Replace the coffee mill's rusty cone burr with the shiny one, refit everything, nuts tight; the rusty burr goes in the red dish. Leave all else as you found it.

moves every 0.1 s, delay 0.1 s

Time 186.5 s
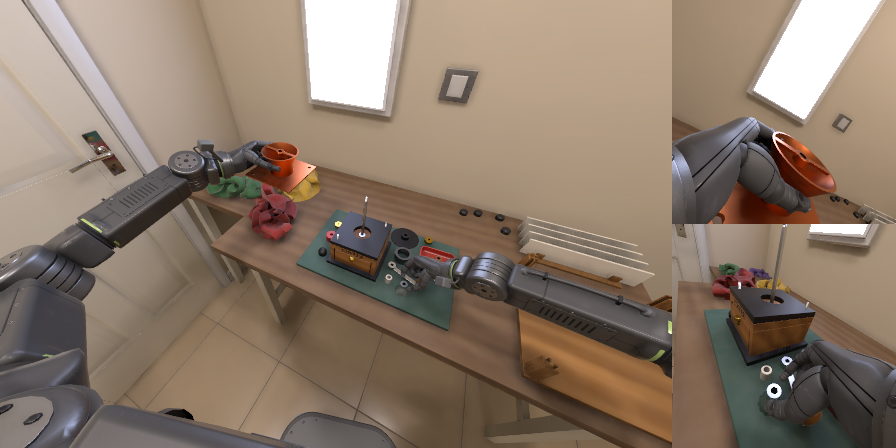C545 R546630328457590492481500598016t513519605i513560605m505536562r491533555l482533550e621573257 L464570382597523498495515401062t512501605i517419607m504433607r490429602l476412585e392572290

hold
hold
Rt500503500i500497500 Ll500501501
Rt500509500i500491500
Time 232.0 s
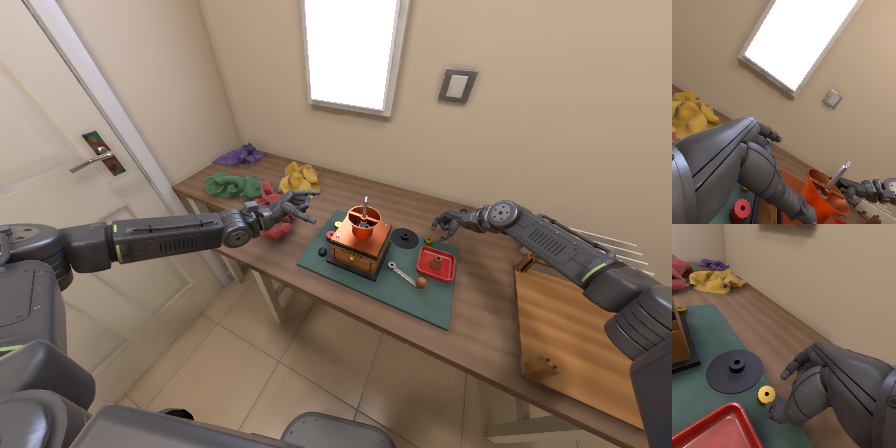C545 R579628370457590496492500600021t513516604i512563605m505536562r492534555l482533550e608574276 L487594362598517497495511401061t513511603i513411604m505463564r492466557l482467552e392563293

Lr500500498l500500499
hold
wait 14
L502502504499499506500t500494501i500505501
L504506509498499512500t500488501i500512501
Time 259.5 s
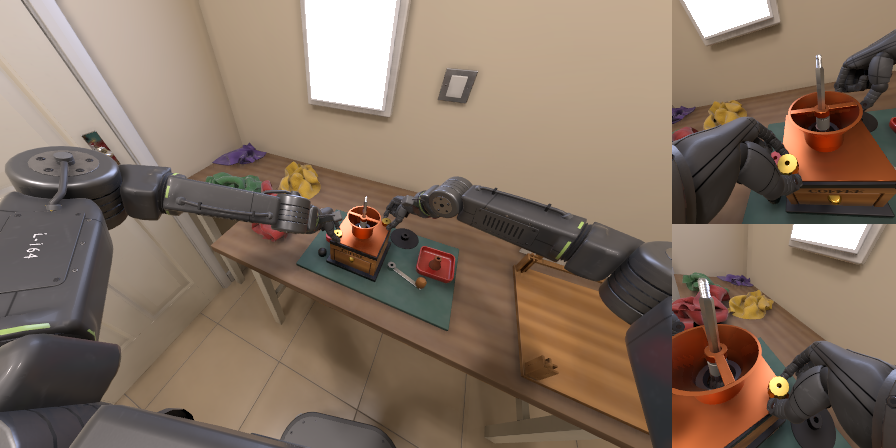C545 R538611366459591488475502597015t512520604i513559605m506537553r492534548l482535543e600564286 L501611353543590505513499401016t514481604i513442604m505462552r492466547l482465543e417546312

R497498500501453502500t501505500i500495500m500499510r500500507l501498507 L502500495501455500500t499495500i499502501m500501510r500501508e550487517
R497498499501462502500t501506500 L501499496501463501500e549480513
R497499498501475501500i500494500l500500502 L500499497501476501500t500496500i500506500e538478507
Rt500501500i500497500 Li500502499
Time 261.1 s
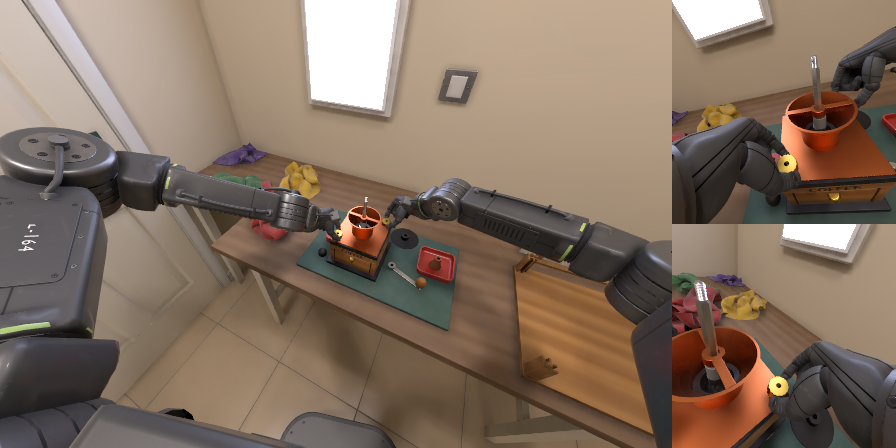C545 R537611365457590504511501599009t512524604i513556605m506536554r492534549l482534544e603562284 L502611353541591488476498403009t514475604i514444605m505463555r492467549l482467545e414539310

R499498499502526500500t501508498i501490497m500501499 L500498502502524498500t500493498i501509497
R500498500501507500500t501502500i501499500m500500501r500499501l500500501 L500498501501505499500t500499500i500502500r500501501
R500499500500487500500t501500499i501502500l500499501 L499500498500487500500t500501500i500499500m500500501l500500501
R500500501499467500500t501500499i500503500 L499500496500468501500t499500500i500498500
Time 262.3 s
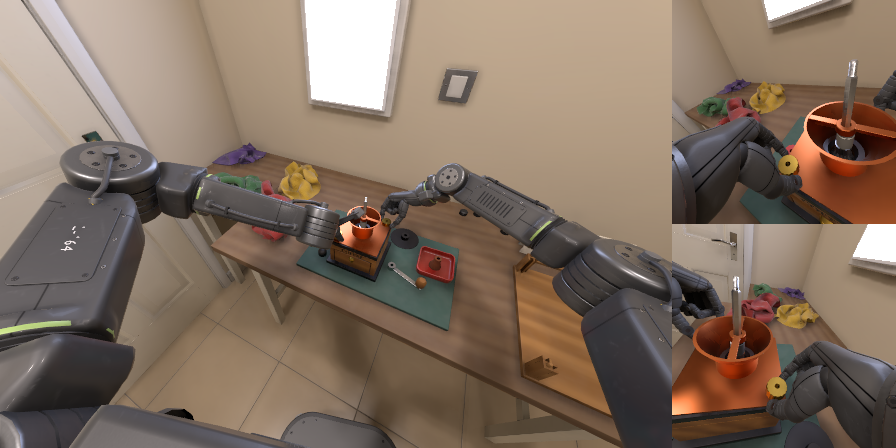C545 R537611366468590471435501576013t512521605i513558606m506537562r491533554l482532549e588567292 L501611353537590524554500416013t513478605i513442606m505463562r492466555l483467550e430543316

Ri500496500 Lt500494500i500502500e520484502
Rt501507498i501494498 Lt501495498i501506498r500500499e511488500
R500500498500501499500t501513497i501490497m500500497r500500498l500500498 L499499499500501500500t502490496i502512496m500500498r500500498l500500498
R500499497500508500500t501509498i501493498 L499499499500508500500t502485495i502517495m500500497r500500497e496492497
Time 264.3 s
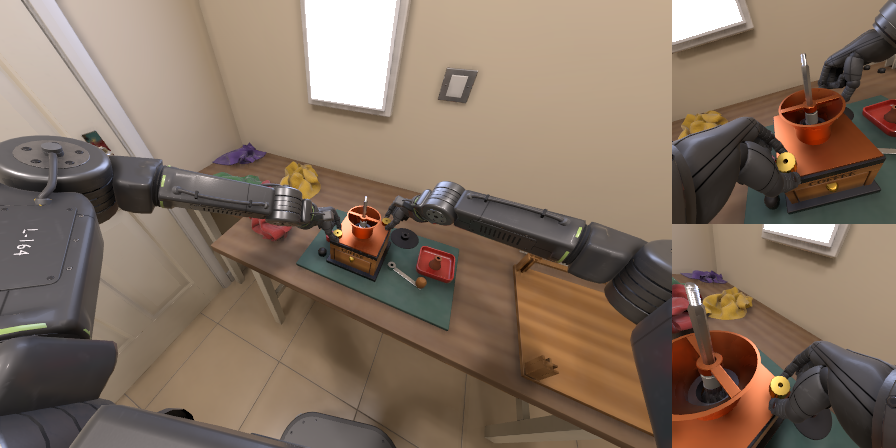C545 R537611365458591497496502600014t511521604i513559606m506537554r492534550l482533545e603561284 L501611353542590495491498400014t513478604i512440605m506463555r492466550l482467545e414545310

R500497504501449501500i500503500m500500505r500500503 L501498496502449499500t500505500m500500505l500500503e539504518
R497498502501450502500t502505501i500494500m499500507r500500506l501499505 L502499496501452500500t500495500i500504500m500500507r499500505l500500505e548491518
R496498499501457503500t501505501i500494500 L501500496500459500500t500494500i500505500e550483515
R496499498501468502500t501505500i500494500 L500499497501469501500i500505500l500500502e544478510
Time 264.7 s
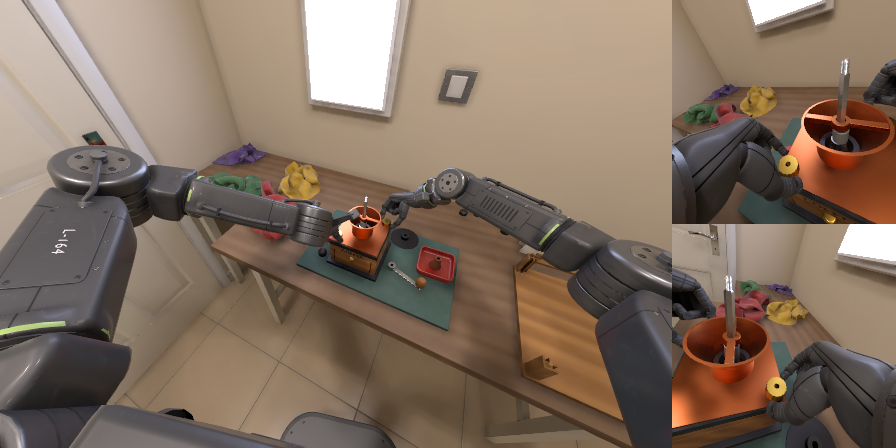C545 R537611366466590474442501581015t512520605i513559606m505536560r492534554l482533548e591567291 L501610353539590520547500412016t513480605i512440605m506463561r492467554l482467549e427544316

R498498498501482501500t500501500i500494500 L500498497501482501500t499500500i500505500e531480505
R498499498t500503499i500497499 Li500505500
Rt501509498i501492498r500500499l500501499 Lt501496499i501503499e510489500
R499499498500502499500t501515496i502487496m500500497r500500497l500500498 L499500499499502501500t501491498i501508498m500500498r500500499l500500499
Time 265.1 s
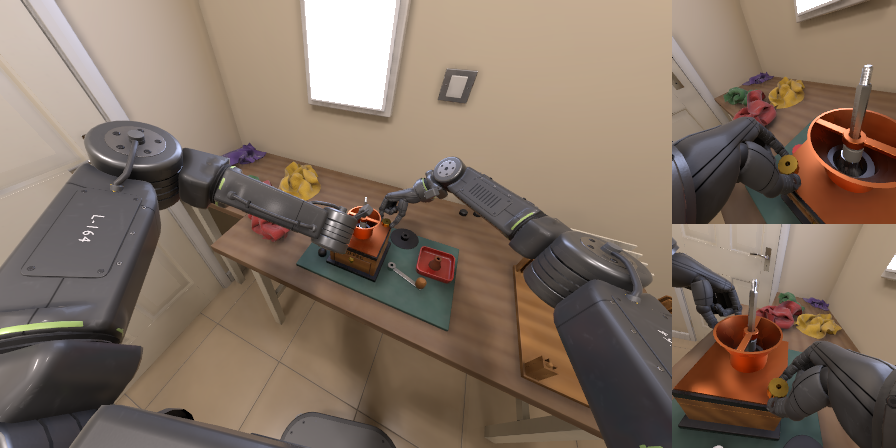C545 R537611366471590468426500567012t512522605i512556606m505536562r492534556l482532550e585567294 L501611353534590529565500424013t512479605i512443606m506463563r491466555l482467550e435539317

R500499497500510499500t502517495i503485495 L499500499499510501500t502487496i502512496m500500497r500500497l501500498
R501499497500521499500l501500498 L499499500500520500500t501486496i501513496
R502499497500535499500t502517495i502485495m500500497r500500498l501501498 L498499501500534500500i502513496m500500497l501500498e462508491
R502499496500546500500r500500498 L498499501500545500500i502513496r500500498l501500498
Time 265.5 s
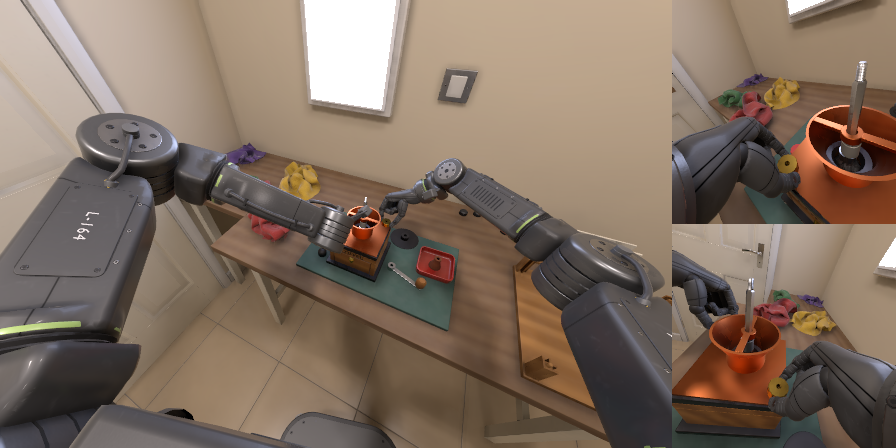C545 R537611366467590472436501577009t512524604i514555605m505536559r492534553l483533548e593567290 L501611353537590523553500415011t513477604i512444605m506463560r491467553l482467548e429538315

R501499495501550501500m500500497r500500498l500500498 L498499502500549500500t500486496i502514496m500500497r500500498
R501499494501549501500e523477486 L499499502500549500500r500500498l500500498
R500499494500549502500t503516495m500500498r500500498l500500498e511489493 L500499502500549500500m500500497r500500498l500500498e471503487
R499499495500550501500 L500500501499550500500r500500498e485498492
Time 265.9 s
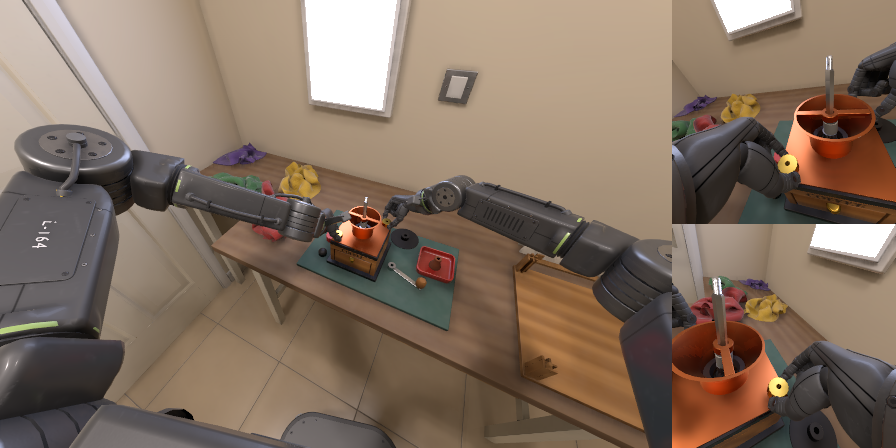C545 R537611366458591494488501599009t512524604i513555605m505537556r492534551l482533545e603560284 L502611353542591500500500400010t513477604i512444605m506463557r492467551l482467546e416539311

R499498497501545501500m500500498r500500498l500501498 L500499501500544499500e499490497
R499498498502535501500 L501498502501534498500m500500498r500499498l500499498e508487501
R500498499502522501500 L501498502502521498500e509490502
R500498499501512500500m500501499r500501499l500501499 L501498501
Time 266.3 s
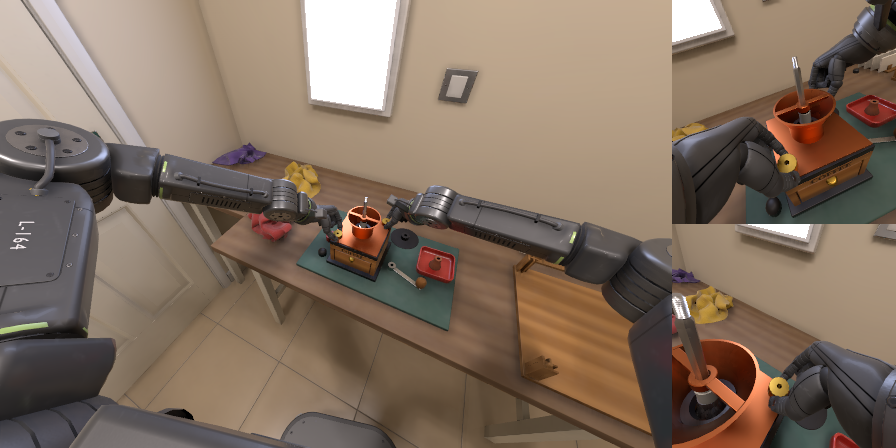C545 R537611365459590515536500593009t512524604i513555605m505537554r492534549l482534543e602561285 L501611353537590479453499412010t513476604i512444605m506463554r492466548l482466544e416535310

Lt499489497i502511497m500499499r500499499l500499499
Lt499493499i501506499
Lt499492498r500498500l500499500
Rr499501499 Lt499491498
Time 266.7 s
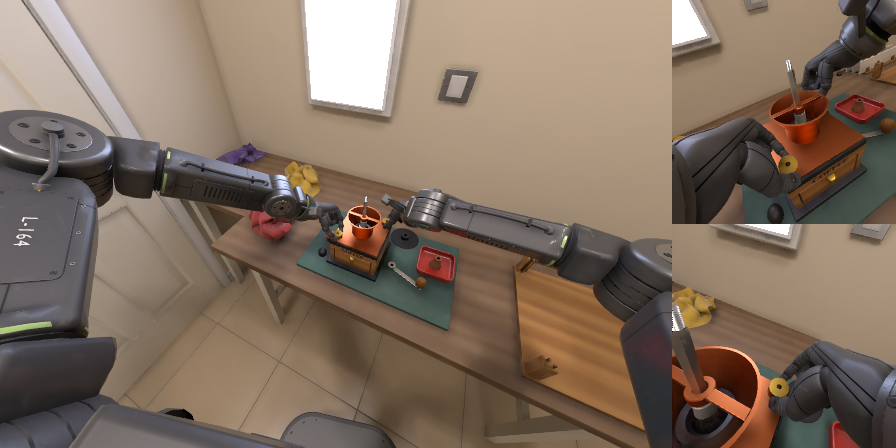C545 R537611365461590519542500591010t512524604i513555605m505537553r492535548l482535543e601561286 L501611354537590478448500414012t513478605i513445605m506462553r492464547l482465543e417535310

R501499500500498500500t502511497i501490497r500501499 L500499499500498500500t500495499i501503499
R501499500500491500500t500503500i500498500r501500500 L500500498500492500500t500499500i500501500r500501500e499501500
R501499500499481500500t500499500i500501500r500499501 L500501496499482500500t500501500i500499500
R500500501499467500500t500499500i500502500 L500501495499468500500t500501500i500499500
R500500502499456500500t500499500i500502500 L499500496501456500500t500502500i500498500
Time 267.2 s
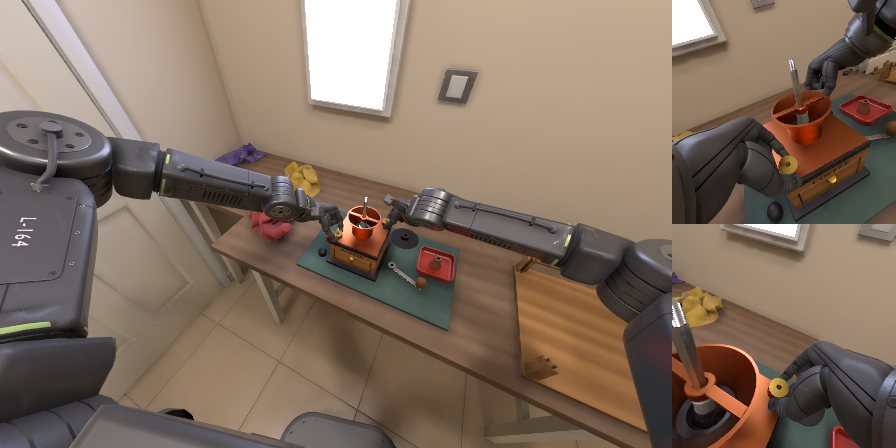C545 R537611365459590512529501596012t512522605i512556606m505537553r492535548l482535543e603560284 L502611353539590481459499409014t513479605i512443605m506462553r492465547l482465543e414538310

R501499503500450500500t500498500i500502500 L499497498502450499500t500503500i500499500
R501497504501449501500t500495500i500505500m500499502r500500502l500499501 L499497498502449499500t500505500i500497500m500501502r500500502l500501501e519518512
R500497504502449501500m500500505r500500503l500499503 L500497497502449499500m500500505r500500503l500501502e535506517
R498498502501449502500t501503500i500497500m500499509r500500507l500498507 L501499496501450500500t500496500i500503500m499501509r500501508l501502507e547498519
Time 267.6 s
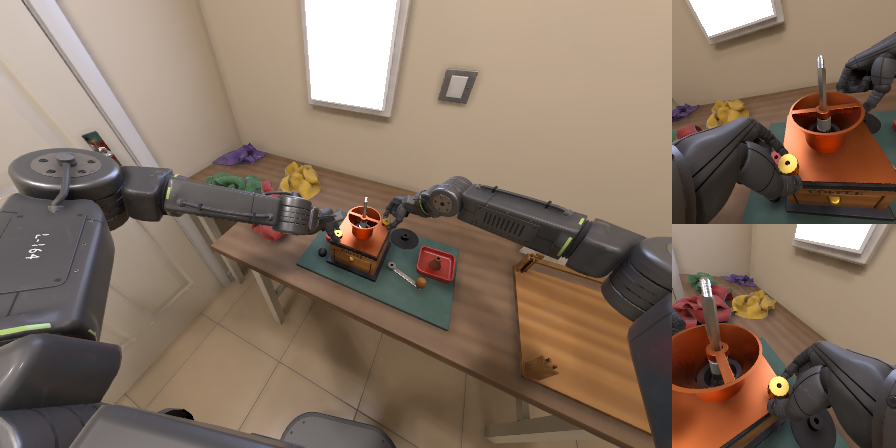C545 R538611366460591487473502596017t512519605i512561606m505537554r492534549l482534543e600563287 L501611353543590506515499401019t513483605i513439606m506463554r492465548l481465544e418546313

R497499500501454502500t501507500i500494500 L502500496501456500500t500493500i500506500e551488517
R496499499501463502500r500500504 L501500496501465500500i500506500e549482512
R497499498501477501500t500501500i500493500 L500499497500477501500t500494500i500507500e536479506
Ri501493500 L499499497t500498499i500504499
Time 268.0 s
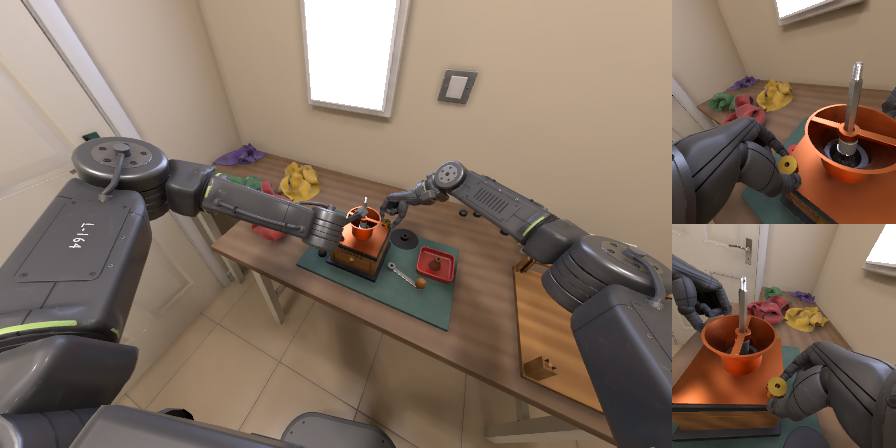C545 R537612366469590469430500571012t513521605i512557606m505536562r492534555l482533550e587567293 L501611353536590527560500420012t513478605i513443606m505464562r492466556l482467550e432542317

Rt500504499i501496499 Lt500493498i501509497m500500499r500500499l500500499e512487500
Rt501511497i502491497m500500499r500500499l501500499 L499499498500500501500t501488496i502514495m500500497r500500497l500500498
R500499497500506500500t501516496i502486495m500500497r500500497l501500498 L499499498500507500500t501485495i502516495e499490498
R500499497500515500500t501517495i502485495 L499499499500516500500m500500497l501500498e484497496
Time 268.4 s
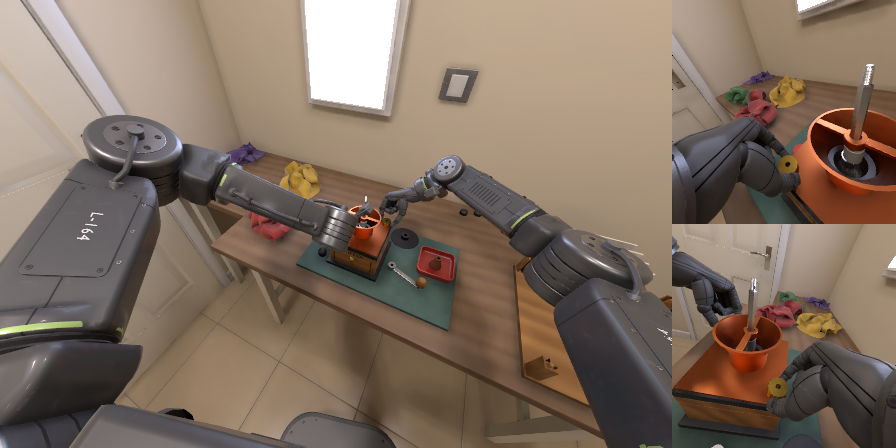C545 R537611366471590468426500567011t513522605i513555606m505536561r492534555l482533549e586567293 L501611353533590528564500424010t513477604i513445605m505463560r492466554l482467549e435537316

R501499497500530499500i502484495m500500497l501500498 L499499500500529500500m500500497r500500498l501500498
R502499496501543499500m500500497r500500498l501500498 L499499501500541500500t501486496r500500498e452511488
R502499496501549500500t502514496i502487496r500500498 L498499502500548500500m500500497r500500498l500500498
R501499495501550501500t502516496i502486496m500500497r500500498l500500498 L498499502500549500500
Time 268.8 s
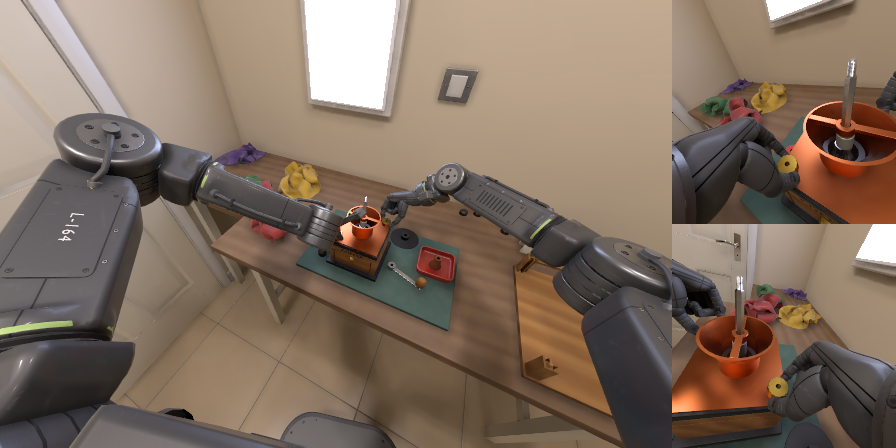C545 R537611366463591480455501589010t512522604i513554605m505536557r492534552l483533547e599563287 L502611353541590514534500406010t513476604i512444605m505463557r492466551l483467547e422539313

R500499494500549502500t503517495i503486495r500500498l500500498e515483490 L499499502500549500500m500500498r500500498l500500498e468501486
R500499494500549502500m500500498r500500498e506496496 L500500501500550500500i503516495m500500498r500500498e478501490
R499499496501547501500i502484495m500500498r500500498l500501499 L500499501500547499500e494491495
R499498498502539501500t503514496m500501498r500501498l500501499 L500498501501538498500e506487500
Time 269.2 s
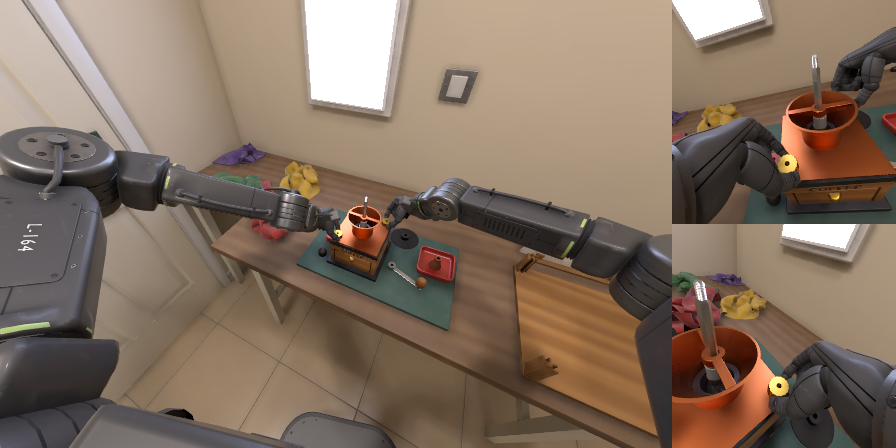C545 R537612365457590503511502599009t512524604i514556606m505536555r492534550l483533545e603559284 L501611353541591488476498403009t513476604i513444605m505463554r492466549l482467545e414539309

R499498499502526500500t502509498i501490497m500500499r500500499 L501498502502523498500t500492498i501510497
R500498500501507500500t501502500i502499500m500500501r500500501l500499500 L501498500501505499500t500499500i499502500
R500499500500487500500t501500500i501502500l500499501 L500500498500487500500t500501500i499499500m500500501
R501500501499467500500t501500500i501502500 L500500496500469500500t500501500i500498500
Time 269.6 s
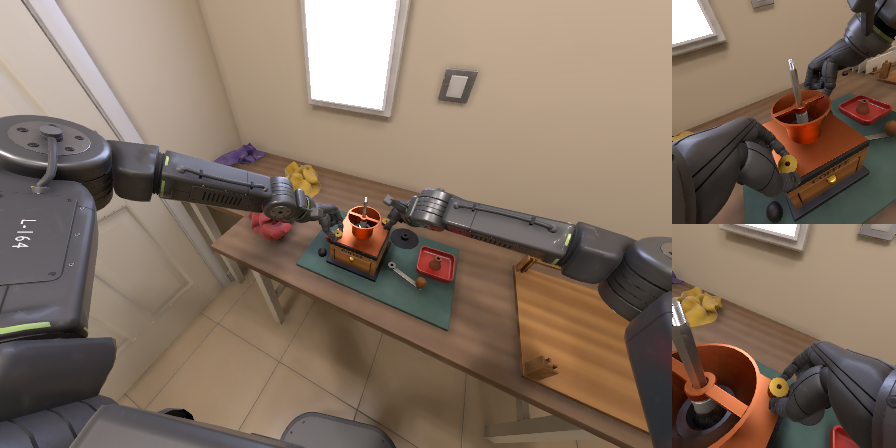C545 R537611365460590516536500593011t511522605i514556606m505537554r492534549l482533544e602560285 L501611353538590480454500411011t513477604i512443606m505463553r492466549l482467544e415536310

R501500502499455500500t501499500i501502500 L499500497501456500500t501502500i501498500
R501499504500451500500t500498500i501502500 L499497498502450499500t501503500e505528507
R500497504501452501500t500495500i500504500m500500503r500500502l500500501 L499496498502450499500t500505500i500496500m500500502r500500502l500500501
R500497504502451501500i499504500m500500505l500500502 L501497497502450499500t500505500m500500505r500500503l500500503e535506517
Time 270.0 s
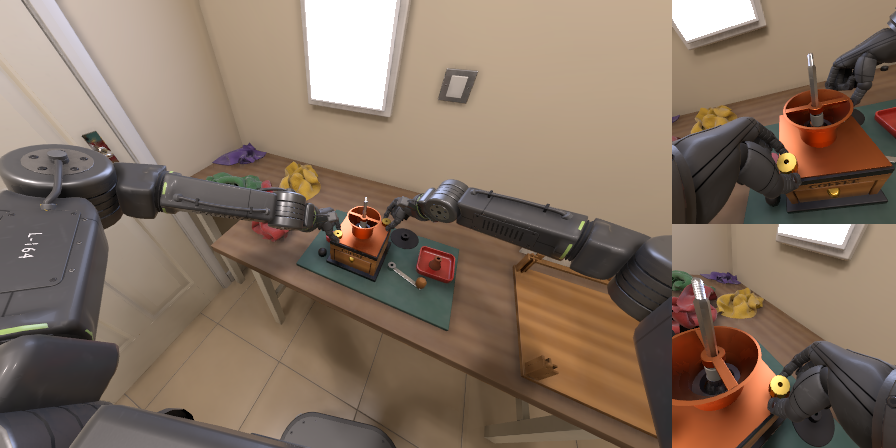C545 R537612366458591492486502599014t512521605i515560606m505537555r492534550l482533545e602560285 L501611353543590500501499400015t513479604i513441606m505463554r492466549l482467544e415546311

R498498502501450502500t501503500i498497500m500500507r500500505l500500505 L501499496501451500500t499498500i499503499m500500508r499500506l500500506e547497519
R497498500501454502500t501506500i498494499 L502500496501456500500t500495500i500507499m500500506e551488517
R496499499501463502500i499493499 L501500496501465500500i500506500e549481512
R497499498501476501500t501500500i500493500 L500499497500477501500t500496500i500504500e536479506
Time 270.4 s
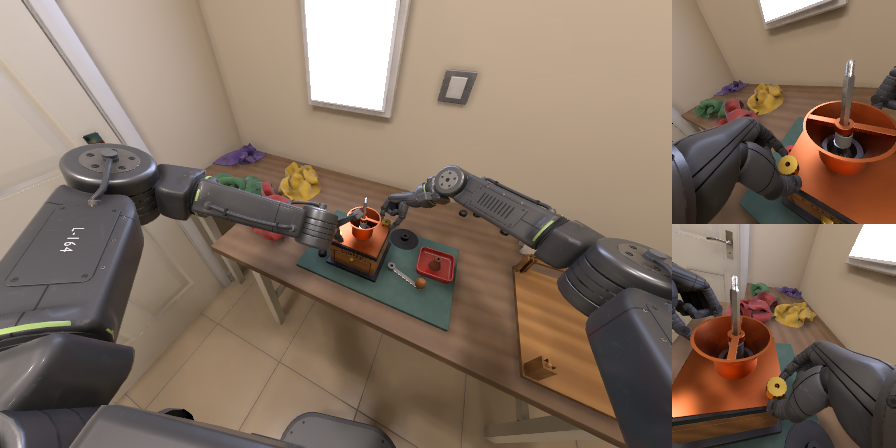C545 R537612366467590472436501577013t512522605i512558605m505536562r492534555l482532549e589567292 L501611353538590523553500415013t513478604i513442605m505464562r491467555l482467550e429544316

Rt500501500i500499500 Lt500499500i500501500
Rt500508498i501494498 L499499498500496501500t501494498i501507498m500500499r500500499l500500499e512487500
R500499498500500500500t501513497i502490497m500500497r500500497l501500498 L499499499500500500500t502488497i502512497m500500497r500500497l500500498e507489499
R500499498500507500500t500507498i501494498 L499499499500507500500t502485496i502514496l501500498e499491498
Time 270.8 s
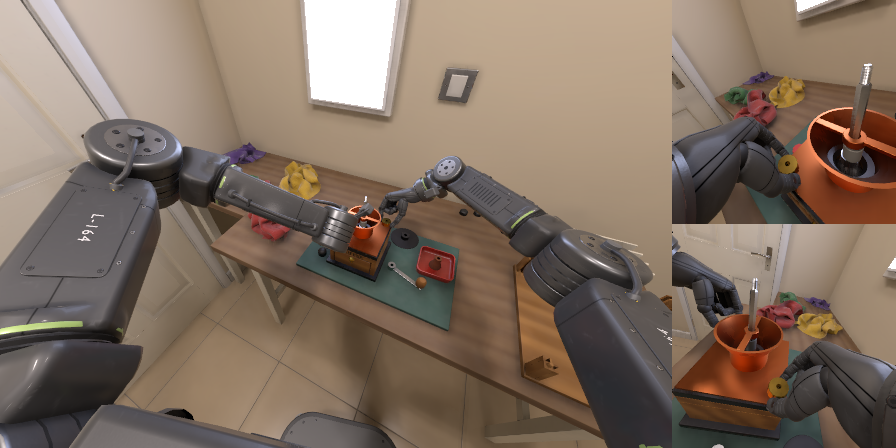C545 R537611366471590467425500566011t512522605i512556605m505537562r492534555l482533550e585567294 L501610353533590529565500424011t512477604i513444605m505464562r491466555l482467550e435538317

R501498498500516500500t501507498i501493498 L499499499500515500500m500500497l501500498
R502499497500530499500m500500497r500500498l500500498 L498499500500529500500i502514496m500500497r500500498l501500498e469506493
R502499497500543499500i501493499r499500498 L498499501500541500500t501487496i501513496r500500498e452513488
R502499496501549500500t501509498i501492498m500500497r499500498l500500498 L498499502500548500500t501487496i502514496m500500497r500500498l500500498
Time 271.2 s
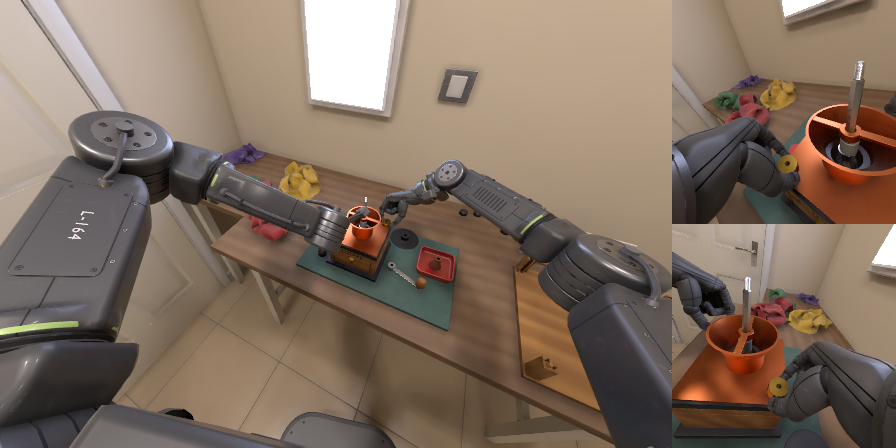C545 R537612366466590474442501582011t512523604i513556605m505537558r492534552l482533547e596565289 L501611353539590520547500412010t513476604i513444605m505463558r491466552l482467547e426538315

R500499494501550501500t501511498i501491498m500500497r500500498l500501498 L499499502501549500500t501486496r500500498l500500498
R498499493501549502500t502512497i501491497r500500498e515481490 L499499502500549500500m500500498r500500498e471503487
R498499494500549502500t503514497i501489497m500500498r500501498l500501498e505495496 L500500502500549500500t501488497i502513496m500500498r500499498l500499498e482500491
R498499496501547501500t504514496i502487496m500501498e497506502 L501500501500546499500t500490497i501511497r500499498e496490496
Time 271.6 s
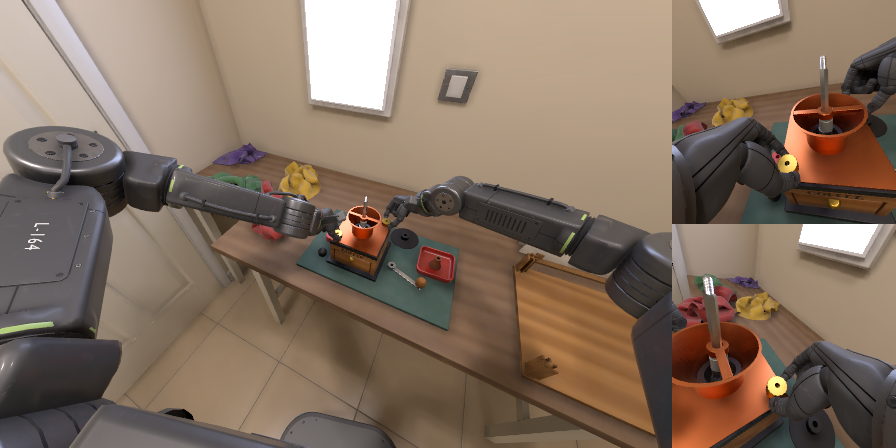C545 R538611365458591498497501600009t511524604i513556605m506537555r492534549l482533545e603558284 L501611353542591495490499400010t513476604i513444605m505463555r492467550l482467545e415539310

R498498498501539501500i502485495r500501498e492508506 L501499501501538499500t500489497i501513496m500499498e507485500
R498498499502526500500t503508498i502491498r500500499 L501498502501523499500t500493498i501508498m500500499
R499498501501507500500t501502500i500499500m500499501r500500501 L501499501501505499500t500499500i501502500m500500501r500500501
R499499501500488500500t501500500i500501500l500500501 L500500498500487500500t500501500i501499500l500500501
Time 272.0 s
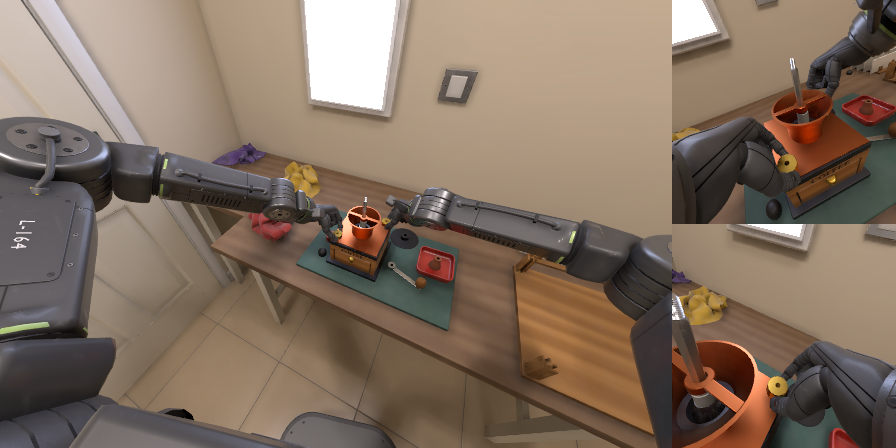C545 R537611365460590516537500593010t510524604i513556605m506538553r492535548l482534544e602559285 L501611354538590479452500412011t514477604i513444605m505463553r492466548l482466544e416535310

R499500502499469500500t501499500i500502500 L500500496500470500500i501498500
R500500503499457500500t501499500i500502500 L499500497500457500500t500501500i500498500
R501499504500452500500t500498500i500502500 L499498498502451499500t500503500i500498500
R501498504501452501500t501494500i500504500m500500503r500500501l500500501 L499497498502451499500t500505500i499496500m500500502r500500502l500500501e519517512
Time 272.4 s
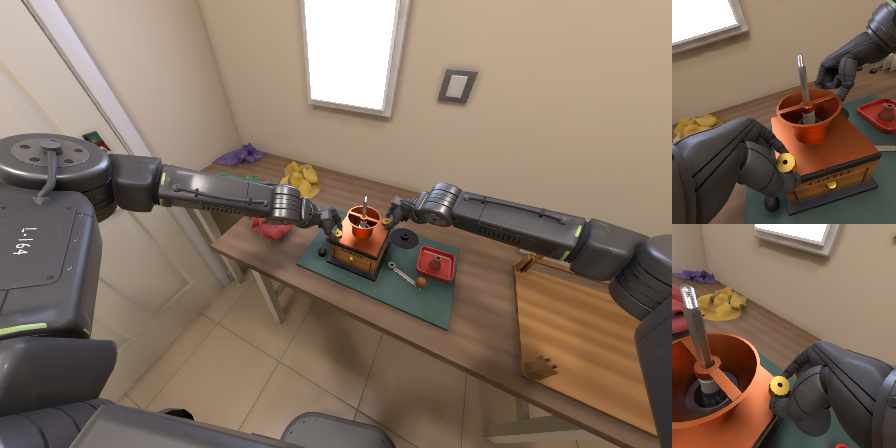C545 R537612365457590499502502600013t510523604i512559605m506536554r492535549l482534545e603558285 L501611353542590492485498401013t513478604i513441605m505463554r492466549l482466545e413545310

R500497504501451501500i500503500m500500505r500500503l500500502 L501497497502451499500t500505500m500500505r500500503l500500502e532506516
R498498503501449501500t502501500i500498500m500500508r500499506l501499505 L501498496501451499500t499499500i499500500m500500508r500500506l501501505e544496518
R497498500501454502500t502506500i501495500 L501500496501456500500t500495500i500505500m500500506e551490517
R496498499501462502500t501505500i500495500 L501499496500464501500t500495500r500500503e548479512
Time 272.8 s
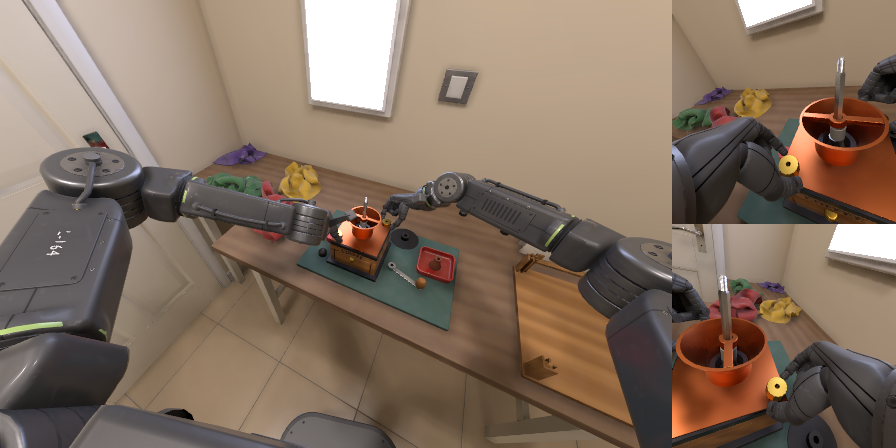C545 R537611366465590476447502585016t512519604i512561605m506536561r492534553l482533548e593565290 L501611353540590518542500409018t513481604i512438605m505464561r492466554l482467548e425545315

R497498498501475502500t500504500i500495500l500500501 L500499497500476501500t500495500i500505500e538479507
Rt500499500i500495500 Lt500501500i500505500e524484503
Ri500496500 L499499498t500497499i500504499e513488501
Rt501505499i501495499m500500499 L500500498500500501500t501492498i501508498m500500498r500500498l500500499e508490500
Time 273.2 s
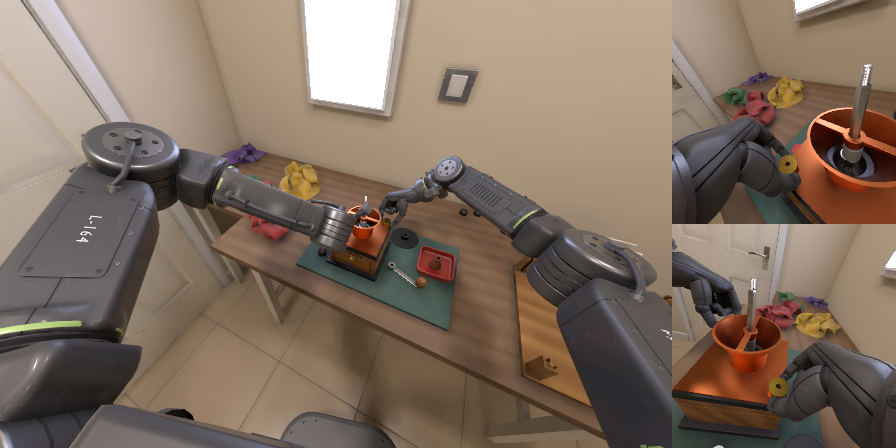C545 R537611366470590467426500567012t512521605i512556606m506536563r492534555l482533550e585566294 L501611353534590528565500424013t513479605i513443606m505463562r492466555l482467550e435539317

R500500498500506499500t501511497i502489496m500500498r500500498l500500498 L500500499500506501500t501489497i502510497m500500497l500500498e500491498
R501499497500515499500t502516496i503485495m500500497l501500498 L500499499500514500500r500500497
R502499497500529499500m500500497r500500497 L499499500500527500500t500490498i501512497m500500497l501500498e469503493
R502499496501542499500m500500497l501500498 L499499501500540500500t500491498i501511497r500500498l501500498e453512489
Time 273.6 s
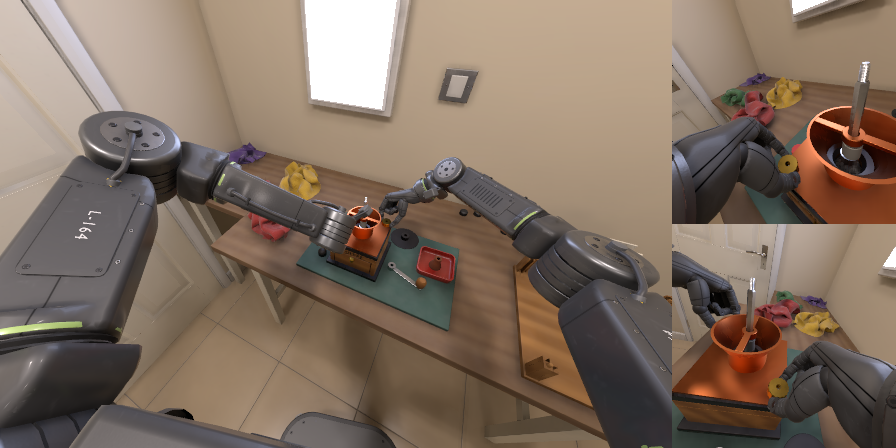C545 R537611366468590470433501574010t512523604i514555605m506536560r492534554l482533548e591566291 L501610353536590525557500418011t513476604i513443605m505463560r492466553l482467548e431537316

R502499495501548500500m500500497r500500498 L498499502500547500500m500500497r500500498
R501499494501549501500r500500498l500500498 L498499502500549500500t500490497i502512497r500500498l500500498
R500499494501547502500m500500497r500500498l500500498e515479491 L499499502500548500500t500488497i502514496m500500497r500500498l500500498e468501486
R499500494500548502500e506492496 L499500502500548500500t499486496i502515496r500500498e477501489
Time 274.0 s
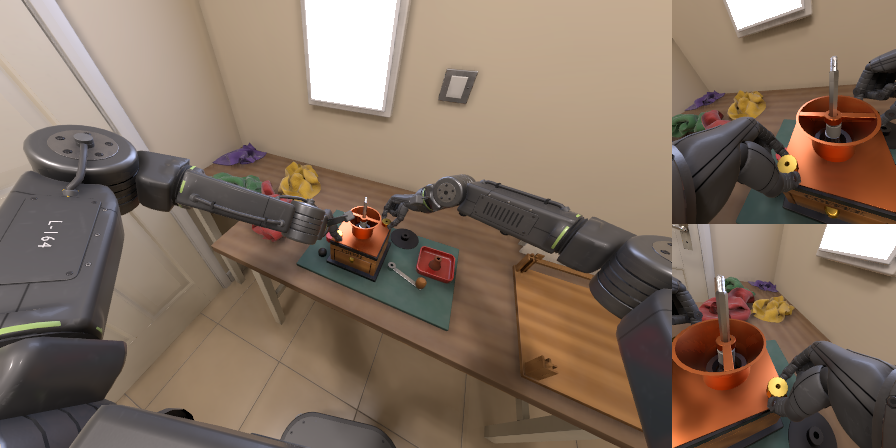C545 R538612366459591491481501598010t513523604i514555605m506536557r492534551l482533546e602557285 L502611353543590503507500400010t514476604i513444605m506463556r492466550l483467546e417539311

R499499495501547501500m500500497r500500498l500501498 L500500501500547500500m500500498r500500498l500499498e492491494
R499498497501541501500 L500499501500539499500m500499498r500499498e505486499
R499498498502531500500 L500498502501529498500
R500498499501518500500i501485495m500501499r500501499l500501499 L500498502501516498500
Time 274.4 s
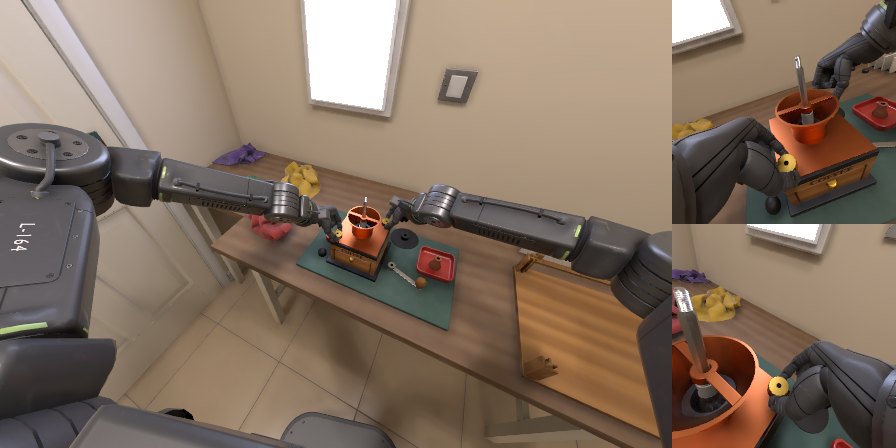C545 R537611365459590513532500595009t512524604i514555605m506536554r492534549l482534544e602558285 L502611353538590480457498410009t513475604i512443605m506463554r492466548l482466544e416536310

hold
R500499500
R500499500500501500500 Lr499499499l500499499
Rt504514496r499501499
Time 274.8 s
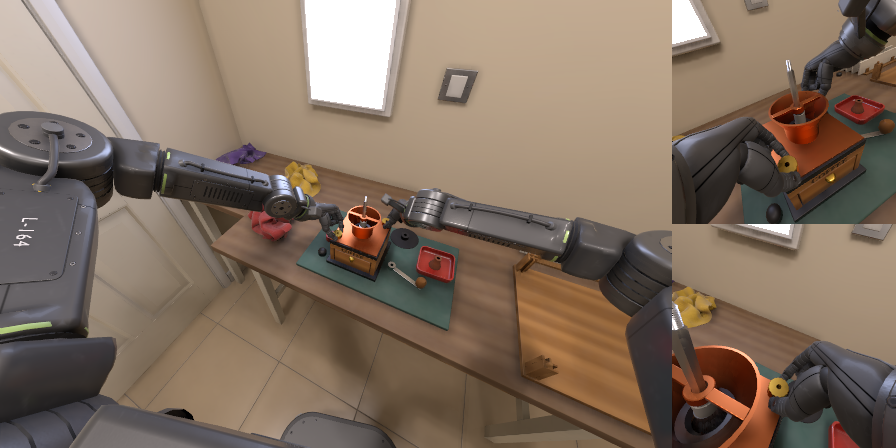C545 R537611365461590518542500591010t512523604i513555605m506537553r492534548l482535543e601558286 L502611353537590477448500415011t514477604i513445605m506462553r492465548l482466543e417535310

hold
Ri502487496 Lt499486496i502513496r500499500
R500499500500496500500t501507498i501494498 L499499499500495500500t499493498i501506498e503498501
R500499500500489500500t499500500i500501500r501499500 L499500498500489500500t500501500i500499500r500501500e498503500
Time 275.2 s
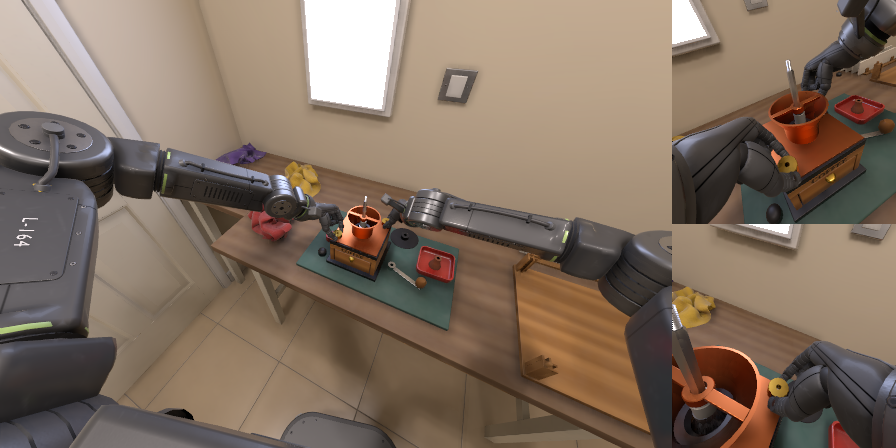C545 R537611365461590518542500591010t513523604i513555605m506537553r491535547l482535543e601559286 L502611354537590477448500414011t514477604i513445605m506462553r491464547l482465543e417535310

R500500500499476500500t499499500 L499501496500477501500r500501500
R500500501499462500500t499499500i500502500 L499501496500464500500t500501500i500499500
R500500502500454500500t500498500i500502500 L498499498501454500500t500502500i500499500
R500497503501452501500t500497500i500503500 L498497499502451499500t500504500i500499500e509524508
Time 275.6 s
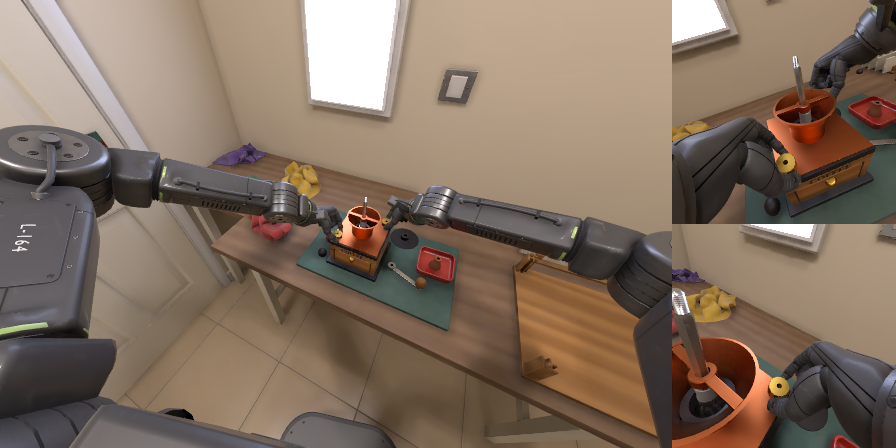C545 R537612365458591503512502599013t512521604i512558605m506537553r492534548l482535543e603557285 L501612353541590488475498403014t513478604i512441606m506462553r492465547l482465543e413543310

R500497503502453501500t500494500i500505500m500499504r500500502l500499502 L500496497502452499500t500505500i500496500m500501504r500501503l500500502
R499497503501452501500t500496500i500504500m500500505r499501504l500499504 L502498496501452499500i500497500m500500505l500501503e536504517
R498498502501451502500t500504500i500498500m500499509r499500507l500498507 L502499495501452500500t499497500i500504500m500501509r500501508l501502507e545496518
R497498500501455502500i500495500 L501500496501458500500t499495500i500506500e549489516
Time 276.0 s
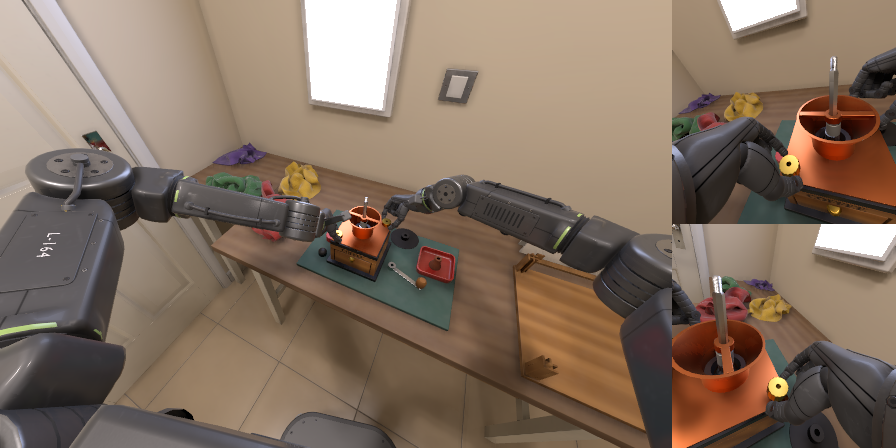C545 R537611366462591481458502591020t512517605i512562605m506537557r492535551l482534546e596564289 L501611353542590513531500405019t513482604i512438606m506463557r492466550l482466545e422546314

R497499499501464502500t500506500r500499504 L501500496500466501500t499495500i500506500e548482512
R497498498501478501500t500505500i500495500 L500499497500479501500t500495500i501506500e535478506
Rt501500500i500495500 Lt501500500i500503500
Ri500497500 Lt501495499i501507498m500500499r500500499e512487500
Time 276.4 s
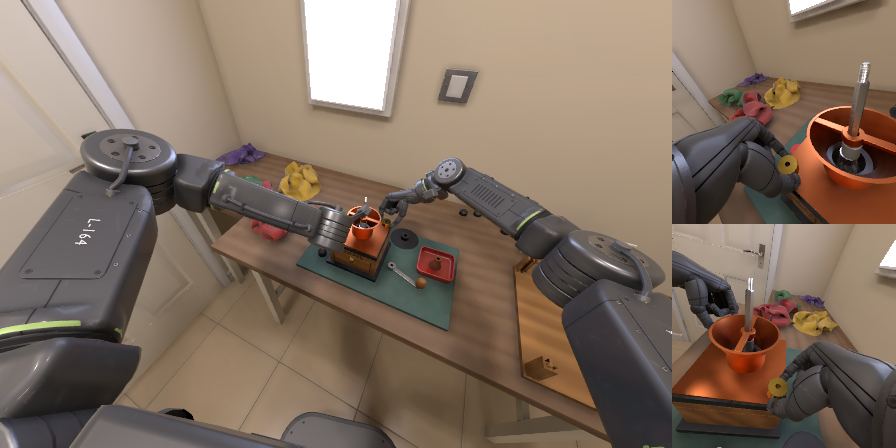C545 R537611366470590468426500568012t512521605i512557605m506536562r492534556l482532550e586566294 L501611353534590528563500423011t512478605i513444606m506464563r492466556l482467550e434540317

Rt501507498i501495498m499501499r500500499l501501499 L499499498500500500500t501490497i501513496m500500497r500500498l500500498
R500500497500507500500t501513497i502490497m500500498r500500498l501500498 L499499499500507500500t501486496i502516495r500500497e498491498
R501500497500517500500t501518495i502486495m500500497r500500497l501500498 L499499499500516500500m500500497
R502499497500532499500l501500498 L499499500500530501500t502485496i503516495m500500497r500500498l501500498e467501492
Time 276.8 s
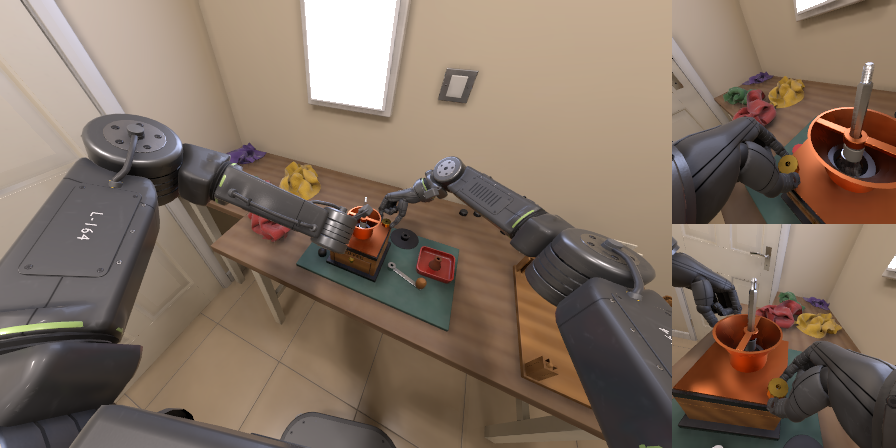C545 R537612366469590469428500570011t512522604i513555605m505536561r492534554l482533549e589566292 L501611353535590527561500421010t513477604i512445605m506464560r492466553l482467548e433537316

R502499496500544499500t502515496m500500497r500500498l501500498 L499499501500542500500t501485496r500500498
R501499496501549500500m500500497r500500498l500500498 L498499502500548500500t501486496m500500497r500500498l501500498
R500499495501548501500r500500498l500500498 L499499502500548500500e460504485
R499500494500547502500i502488497m500500497r500500498l500500498e512477492 L500499502500547500500m500500497r500500498l500500498e468506487
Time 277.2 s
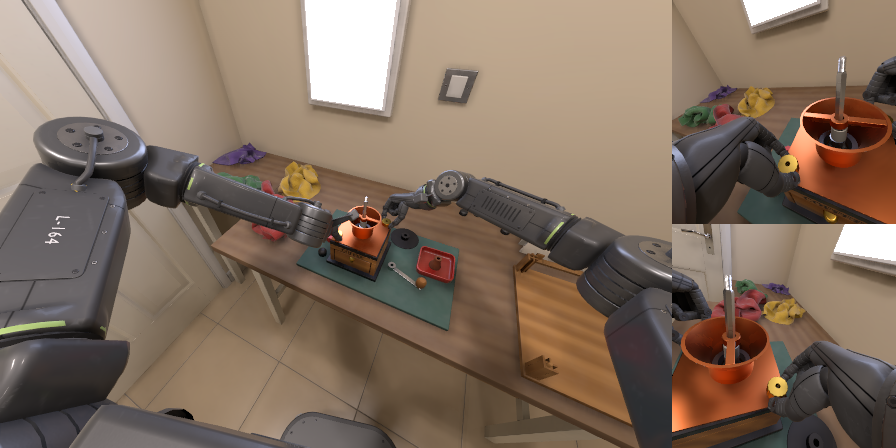C545 R538611366460591487471501596010t512523604i513555604m506536557r492533552l482533547e601558286 L501611353542590508518500402009t513476604i513445606m506463557r492467551l483467546e420538312

R499500494500547502500e504492497 L500500501500547500500e479506491
R499499496501546501500i502487496m500500497r500500498l500501498e498504502 L500500501500545499500e491498495
R499498498502539501500e493507506 L500499501501537499500m500499498r500499498l500499499e501492499
R499498499502527500500t502509498i501490498l500500499 L501498501501524498500t501492498i501512497m500499499r500499499
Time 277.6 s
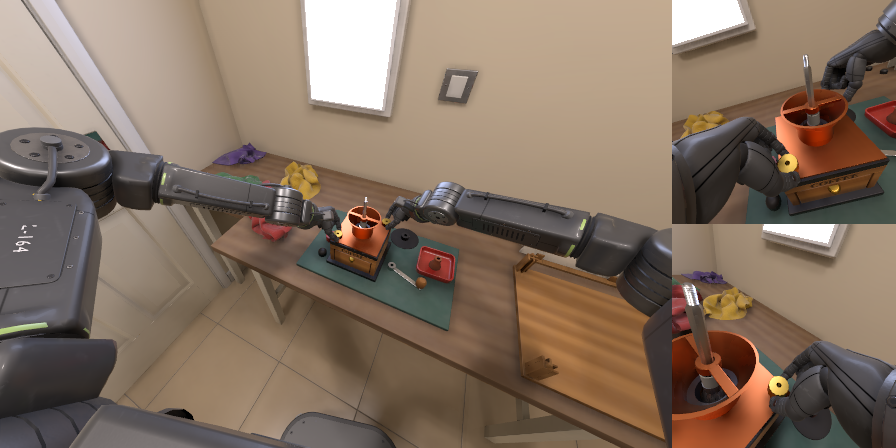C545 R537611365458590509523501597009t511524604i513556605m506536554r492533549l482533544e602556285 L501611353539590484464499407009t513475604i513444606m506463554r492467549l482467545e414538309

R500499500501508500500t501502500i501498500m500500501r500500501l500499501 L501499500501506499500t500498500i500503500m500500501r500500501l500500501
R500500501500490500500t501500500i500501500 L500500498500489500500t500501500i500499500r500501501l500501501e496510500
R501501502499471500500t501499500i500502500 L500500496500472501500t500501500
R500500502499459500500t500499500i500502500 L499500497500460500500t500502500i500498500
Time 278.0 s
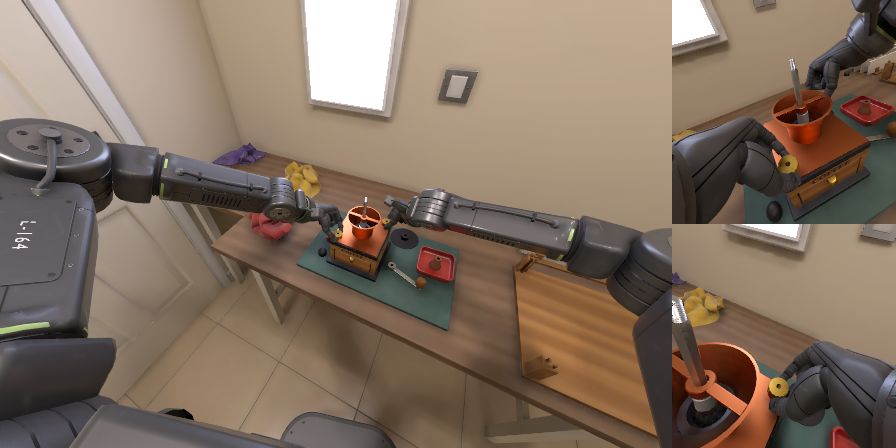C545 R537611365459590513530500595012t511522605i512557605m506536555r492533550l482533545e602556285 L501611353539590482459499409012t513477604i513443606m506463555r492467550l482467545e413540309

R500499503500454500500t500498500i500502500 L499498498502453499500t500503500i500499500
R501497504501454500500t499494500i500504500m500500502r500500501l500500501 L499497498502452499500t500506500i500495499m500500502r500500501l500500501e514518510
R500497504501453501500t500493500m500500505r500500503l500500502 L500497497502453499500m500500504r500500502e530506515
R499498503501451501500i500502500m500500505l500500503 L502499496501452500500i500497499m500500505r500499504l500500501e544496519
